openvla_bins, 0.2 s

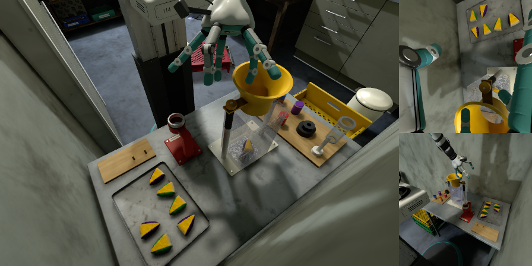R 53 -121 418, -5 94 33, 52 -26 81, 120, tips 0 -68 146, 113 -37 129, 40 55 146, -40 55 147, -113 -36 129. Camera 673, -3 -58 -81

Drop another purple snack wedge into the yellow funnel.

100 151 139 133 145 144 194 128 128 128 128 128 128 128 128 128 128 128 128 128 128 128
